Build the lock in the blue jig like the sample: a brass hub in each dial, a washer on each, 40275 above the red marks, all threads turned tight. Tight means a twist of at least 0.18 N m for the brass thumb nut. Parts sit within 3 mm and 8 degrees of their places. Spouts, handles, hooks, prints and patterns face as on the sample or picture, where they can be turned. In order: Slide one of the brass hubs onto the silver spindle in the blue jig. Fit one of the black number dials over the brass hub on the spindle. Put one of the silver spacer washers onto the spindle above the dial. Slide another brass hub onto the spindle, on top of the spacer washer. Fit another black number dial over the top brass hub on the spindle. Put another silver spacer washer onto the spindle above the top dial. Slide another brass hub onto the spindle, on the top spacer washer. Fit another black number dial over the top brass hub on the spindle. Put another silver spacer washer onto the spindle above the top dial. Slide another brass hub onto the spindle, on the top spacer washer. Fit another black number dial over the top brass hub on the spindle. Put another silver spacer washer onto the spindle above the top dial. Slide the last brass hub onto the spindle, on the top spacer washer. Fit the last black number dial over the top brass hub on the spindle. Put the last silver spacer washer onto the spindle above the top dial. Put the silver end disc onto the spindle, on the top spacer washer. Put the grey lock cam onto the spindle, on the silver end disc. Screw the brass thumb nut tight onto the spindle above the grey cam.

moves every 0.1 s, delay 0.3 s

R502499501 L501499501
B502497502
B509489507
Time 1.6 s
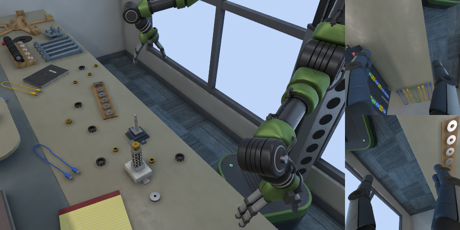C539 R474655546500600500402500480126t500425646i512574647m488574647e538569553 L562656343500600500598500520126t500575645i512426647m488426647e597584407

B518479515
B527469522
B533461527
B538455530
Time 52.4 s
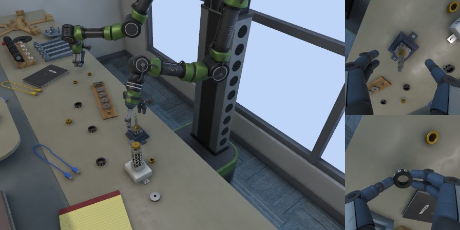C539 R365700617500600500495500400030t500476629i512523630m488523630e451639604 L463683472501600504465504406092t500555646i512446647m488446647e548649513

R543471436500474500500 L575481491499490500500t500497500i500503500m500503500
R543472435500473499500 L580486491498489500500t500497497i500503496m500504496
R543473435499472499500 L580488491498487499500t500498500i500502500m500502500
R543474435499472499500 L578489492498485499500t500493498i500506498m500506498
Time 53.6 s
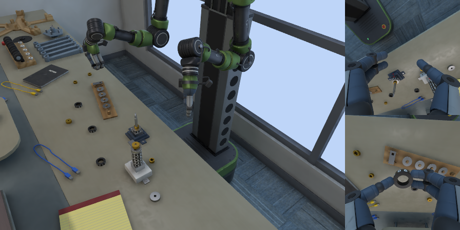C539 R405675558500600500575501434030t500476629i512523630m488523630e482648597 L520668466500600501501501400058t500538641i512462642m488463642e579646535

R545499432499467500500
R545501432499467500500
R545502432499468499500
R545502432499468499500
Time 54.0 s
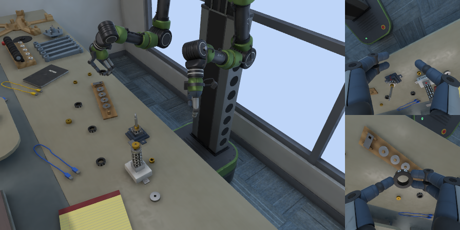C539 R419674537500600501594501466030t500476629i512523630m488523630e485648594 L522669465500600500505500400059t500538640i512462641m488463641e581645537

R545502432499469499500
R545503432499470499500
R544503432499471500500
R544503432499472500500
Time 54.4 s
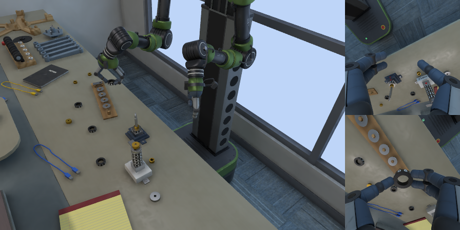C539 R433674515500600501600500500030t500476629i512523630m488523630e486647588 L522670465500600500505500400063t500540639i512460641m488460641e581645537

R544503433499473500500
R543503434499475499500
R540503439499477499500
R536502446499480499500
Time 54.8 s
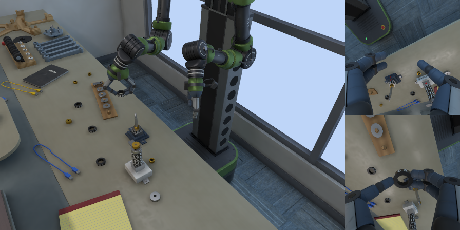C539 R448675494499600501595500531030t500476629i512523630m488523630e487645579 L522669465500600500505500400063t500540639i512460641m488460641e581645537

R530502455499483499500
R525501463499487500500
R519501472499490500500
R513500481499493500500t500505499m500496499
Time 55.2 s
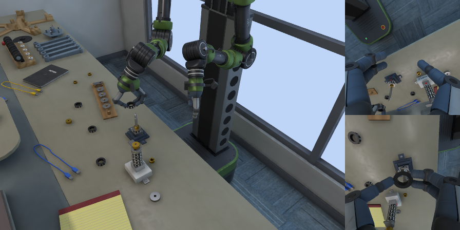C539 R460677476500600501586499552030t500476629i512523630m488523630e488641568 L522670465500600500505500400063t500540639i512460641m488460641e581645537

R508499489
hold
hold
hold
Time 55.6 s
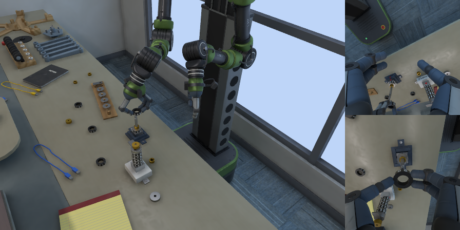C539 R465677468500600501580500560030t500476629i512523630m488523630e489638563 L523670465500600500505500400063t500540639i512460641m488460641e581645537

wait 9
R499500502 L499499502
hold
hold
L500499502
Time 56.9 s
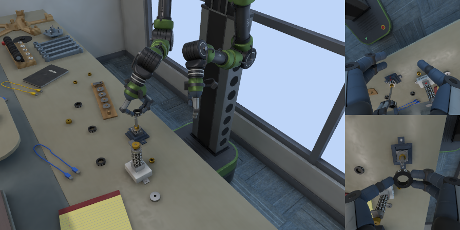C539 R465677468500600500580500560030t500476630i512523630m488523630e489638562 L522670465500600500505500400063t500540639i512460641m488460641e581645537

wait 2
R497500507
R494500512500499501500
R493502514
R493504513501498502500
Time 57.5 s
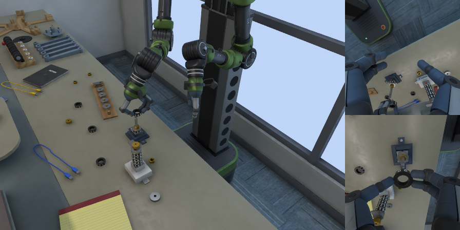C539 R465677468500600500580500560030t500476630i512523630m488523630e489639563 L522669466500600500505500400063t500540639i512460641m488460641e581645537

R496511510
R497519506
R499532503500500500500
R500541502
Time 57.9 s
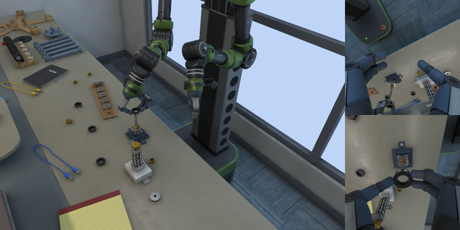C539 R463678472499600501579501561030t500476630i512523630m488523630e489640566 L522669466500600500505500400063t500540639i512460641m488460641e581645537

R501542502
R501538502
R500529501
R500521501
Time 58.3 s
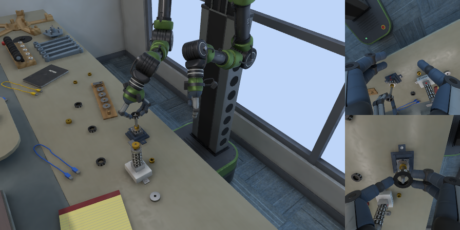C539 R462688473498600501579500561030t500476630i512523630m488523630e489641568 L522669466500600500505500400063t500540639i512460641m488460641e581645537

R500516501
R500513501
hold
Rt500506497m500496499
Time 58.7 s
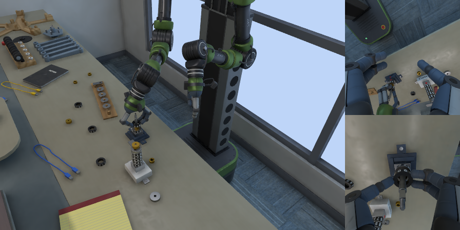C539 R462697473499600501579500561030t500476630i512523630m488523630e489641568 L522669466500600500505500400063t500540639i512460641m488460641e581645537

hold
hold
Rt500504498i500496498m500497499
Rt500501500i500499500m500499500
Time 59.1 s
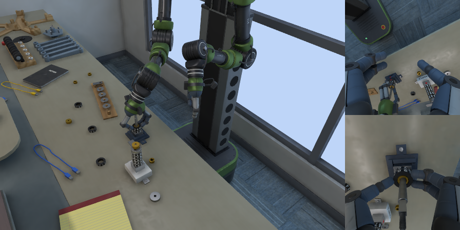C539 R462700473498600501579501561030t500476629i512523630m488524630e489641568 L522669466500600500505500400063t500540639i512460641m488460641e581645537

Rt500499500i500501500m500501500
Rt500498500i500502500m500502500
Rt500497500i500503500m500503500
Rt500496500i500504500m500504500
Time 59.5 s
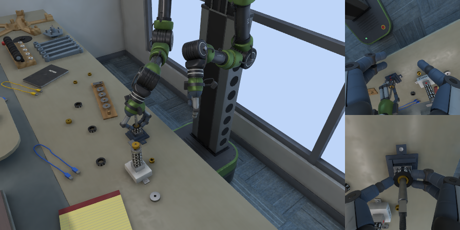C539 R462700473498600501579501561031t500475629i512523631m488524631e489641568 L522669466500600500505500400063t500540639i512460641m488460641e581645537

Rt500494500i500506500m500505500
hold
hold
Rt500499500
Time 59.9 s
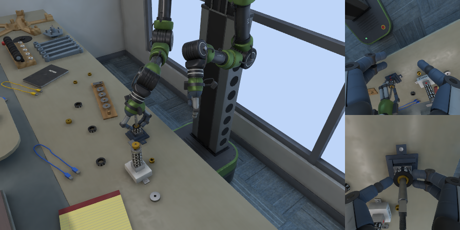C539 R462700473498600501579501561038t500472629i512527631m488528631e489641568 L522669466500600500505500400063t500540639i512460641m488460641e581645537

R501498501
R501489501
R500477501
R500462501
R499450503 L500499502
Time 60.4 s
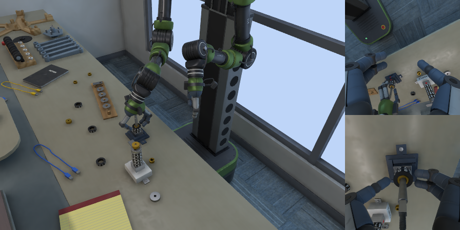C539 R462700473498600501579501561046t500468629i512531631m488531631e489641568 L522669466500600500505500400063t500540639i512460641m488460641e581645537

R494444511500502500500 L496494504500502500500
R488445522500504500500 L490489507500505500500
R477461540500508500500 L474491516500512500500
R467478556500512500500 L457496525500520500500
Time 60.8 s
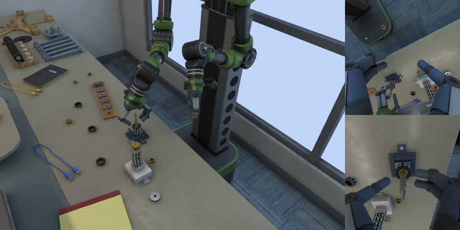C539 R462688473498600501579501561046t500468629i512531631m488531631e489641568 L522669466500600500504500400063t500540639i512460641m488460641e581645537

R460494567500515500500 L443504534500525500500
R456502572500517500500 L434509539500528500500
R456507573500519500500 L431514541500527500500
R456510573500520500500 L430516542500526501500
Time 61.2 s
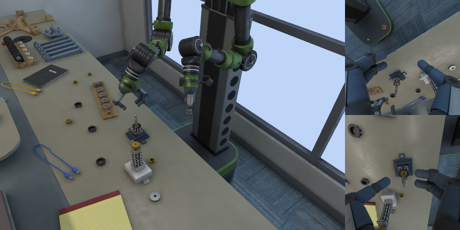C539 R455677484498600500584501554046t500468629i512531631m488531631e487645577 L514667470500600500491500400063t500540639i512460641m488460641e580646530

R457512573501521500500 L430519542500523501500
R457513573501521500500 L430521542501521501500
R457514573500522500500 L430523541501518501500
R457515573500523500500 L431524541501517501500
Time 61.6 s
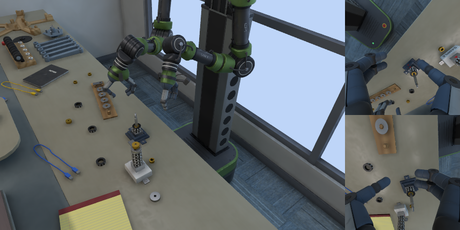C539 R440679507499600500593501536046t500468629i512531631m488531631e488648591 L492672482501600499463500407063t500540639i512460641m488460641e573648521

R457516573500524500500 L431525541500515501500
R457517572500525501500 L431526540500513501500
R457517572501526501500 L431526540501511501500
R457517572501526501500 L432526539501510501500
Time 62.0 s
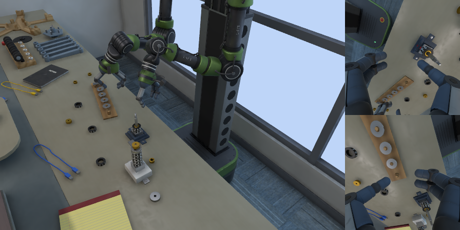C539 R426684529500600500599500512046t500468629i512531631m488531631e491649601 L470679494501600500445500417063t500540639i512460641m488460641e559650517

R457517572501526500500 L432526539501509501500
R457517572500526500500 L434525538500508501500
R457517572500526500500 L438524536500506501500
R457517572500525501500 L445522532500505501500
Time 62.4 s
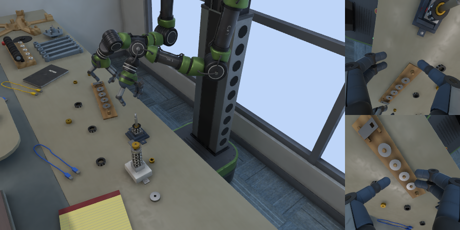C539 R411689551500600500599500485046t500468629i512531631m488531631e492649605 L448687506501600500435500424063t500540639i512460641m488460641e541648518

R457517571501524501500 L454519526501504501500
R458516570501523501500 L463517521501503501500
R460515565501521501500 L474515515
R464514559501519500500 L484513510
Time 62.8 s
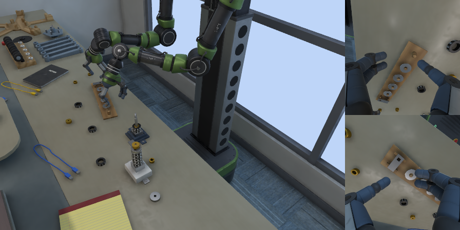C539 R397695574501600499591499458046t500468629i512531631m488531631e489649604 L428695517501600499430500429063t500540639i512460641m488460641e525643521

R470513550501515500500 L492509505
R476512541501512501500
R483511529501508501500
R489510519501505501500
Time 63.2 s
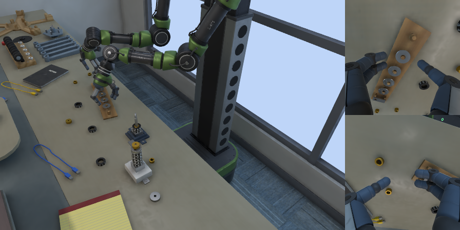C539 R384700594501600499579499438046t500468629i512531631m488531631e481648604 L420700521501600500428500431063t500540639i512460641m488460641e518640523

R494507510
hold
R500501501500501500500
hold
